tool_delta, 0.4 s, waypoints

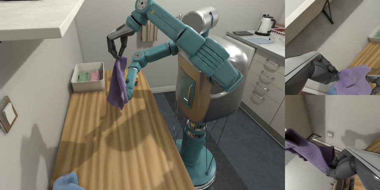R -90 524 728, 49 -43 -76, -84 0 -54, 0, tips 16 38 124, 22 49 125, 3 45 124. L -105 280 701, -9 100 0, 100 9 4, 0, tips 15 -38 125, 22 -51 126, 5 -40 121. Base. Camera 772, 0 56 83, 100 0 0

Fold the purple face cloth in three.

R517493487496471499501t505540478i495472483m502490494 L480505509502508497500t506457476i495529484m500504497 B500500500
